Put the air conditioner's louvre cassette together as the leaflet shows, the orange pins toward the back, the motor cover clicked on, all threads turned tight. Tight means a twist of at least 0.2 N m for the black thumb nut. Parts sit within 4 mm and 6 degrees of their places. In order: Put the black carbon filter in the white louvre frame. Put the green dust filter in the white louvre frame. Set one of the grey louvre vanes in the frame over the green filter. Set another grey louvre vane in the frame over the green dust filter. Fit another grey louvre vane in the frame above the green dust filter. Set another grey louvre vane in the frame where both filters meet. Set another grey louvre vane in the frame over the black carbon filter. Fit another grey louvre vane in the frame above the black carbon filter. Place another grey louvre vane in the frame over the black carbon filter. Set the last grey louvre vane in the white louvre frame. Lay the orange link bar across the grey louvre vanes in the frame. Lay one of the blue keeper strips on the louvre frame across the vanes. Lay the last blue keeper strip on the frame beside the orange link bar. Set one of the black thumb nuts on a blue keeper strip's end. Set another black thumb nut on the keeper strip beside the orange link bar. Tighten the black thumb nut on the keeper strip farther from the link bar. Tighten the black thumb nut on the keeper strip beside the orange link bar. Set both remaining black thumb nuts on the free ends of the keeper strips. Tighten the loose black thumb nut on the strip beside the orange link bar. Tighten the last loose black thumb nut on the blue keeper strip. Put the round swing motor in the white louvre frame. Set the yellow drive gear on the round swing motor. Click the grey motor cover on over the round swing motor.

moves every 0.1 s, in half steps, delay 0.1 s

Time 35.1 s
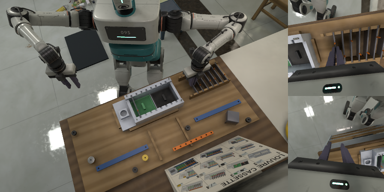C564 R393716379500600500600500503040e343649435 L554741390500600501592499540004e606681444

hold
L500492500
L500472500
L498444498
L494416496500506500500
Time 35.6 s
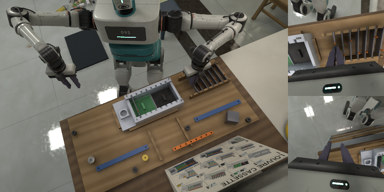C564 R393716379500600500600500503040e343649435 L554737390500600501592500540004e606681444

L477412488500524500500
L442440472500560500500
L415470460500588500500e471456398
L411486458502600500500e463452401
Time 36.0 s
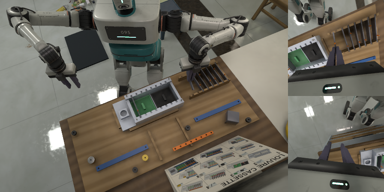C564 R393716379500600500600500503040e343649435 L545722386500600500600500510004e603677433

L418490462500600502500
L424496467500600502500
L428498467500600502500
L432498467500602502500
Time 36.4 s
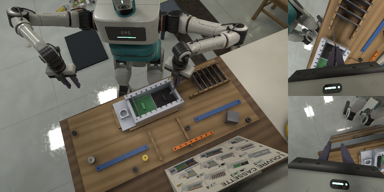C564 R393716379500600500600500503040e343649435 L527720379501600501579500438004e594669413

L432498467498602502500e454484443
L432500467498602502500
L432500467500600502500
L430502467500600502500
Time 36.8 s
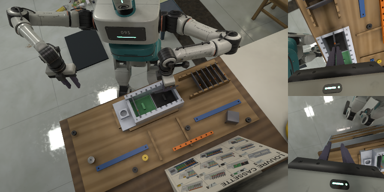C564 R393716379500600500600500503040e343649435 L512720372501600500513500401004e583665399

L428504465500602502500e439500450
L424504465500602502500e435498453
L420506462498600502500
L415512460498596502500
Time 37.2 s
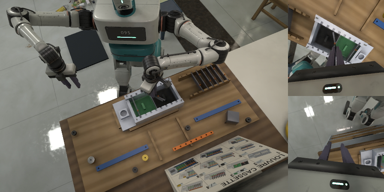C564 R393717379500600500600500503040e343649435 L496720364500600501441501419004e569666387

L422518464498580502500
L450528476498550502500
L477530488498526502500
L492518495
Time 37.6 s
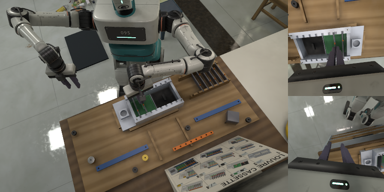C564 R393716379500600500600500503040e343649435 L482725358500600500409500458004e554669379

hold
hold
hold
L500506502
L500516504
